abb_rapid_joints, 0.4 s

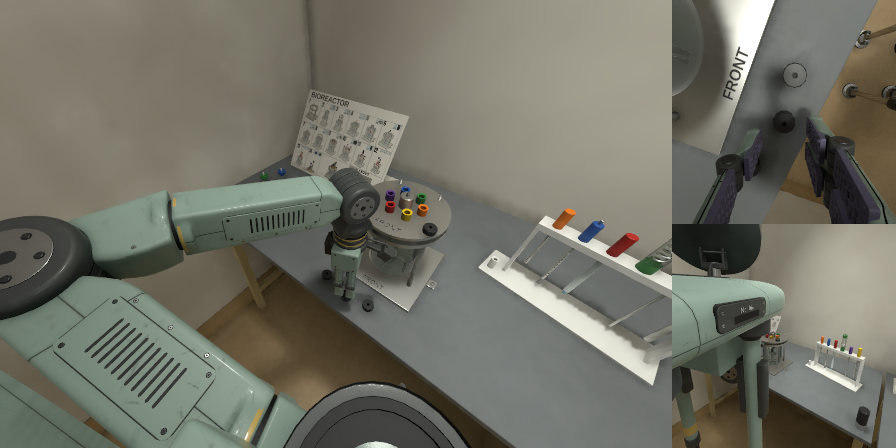R joints -91 107 85 135 74 82 41, 536 123 857, 0 0 -100, -99 -10 0, 40. Torso joints 619. Base. Head 22 45. Camera 232 30 1352, 66 26 -70, 37 -93 0
MoveAbsJ [-91.2,106.7,84.6,135.0,74.2,82.1,40.7], vmax, fine, tool0;
g_MoveTo 40.3;
Set_torso [619.1];
Set_base [0.0,0.0,0.0];
Set_head [21.7,44.6];

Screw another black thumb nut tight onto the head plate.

MoveAbsJ [-91.2,106.3,85.4,135.2,75.0,81.6,40.7], vmax, fine, tool0;
